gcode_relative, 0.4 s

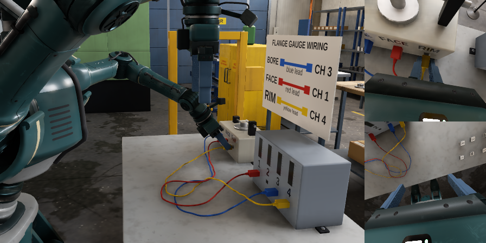R 405 -96 330, 0 0 -100, 0 -100 0, 110. L 561 381 54, 62 6 -79, 10 -99 1, 19. Base. Camera 323 -726 440, 7 96 -26, 100 -7 1

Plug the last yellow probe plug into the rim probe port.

T2 G91 G1 X10.5 Y0.3 Z0.5 A0.0 B0.0 C0.0 S0.0
